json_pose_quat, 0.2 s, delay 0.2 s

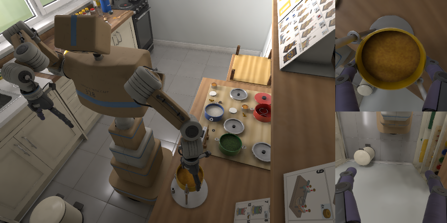R 346 -30 391, 0 0 -100, 0 100 0, 126, tips 0 -74 146, 0 74 147. L 310 528 166, 0 -1 -100, 72 70 0, 113, tips 0 65 147, 0 -65 148. Base. Camera 647 601 957, -62 -27 -74, -32 94 -7
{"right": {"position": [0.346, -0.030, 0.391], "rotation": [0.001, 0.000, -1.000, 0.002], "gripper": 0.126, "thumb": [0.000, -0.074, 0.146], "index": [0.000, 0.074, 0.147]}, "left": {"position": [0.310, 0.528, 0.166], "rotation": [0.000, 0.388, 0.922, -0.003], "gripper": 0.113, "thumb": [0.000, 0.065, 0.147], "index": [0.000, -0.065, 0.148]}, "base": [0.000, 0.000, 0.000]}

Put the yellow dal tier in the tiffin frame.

{"right": {"rotation": [0.000, 0.000, -1.000, 0.002]}, "left": {"position": [0.309, 0.528, 0.091], "rotation": [0.000, 0.388, 0.922, 0.001], "gripper": 0.099, "thumb": [0.000, 0.038, 0.149], "index": [0.000, -0.024, 0.149]}}
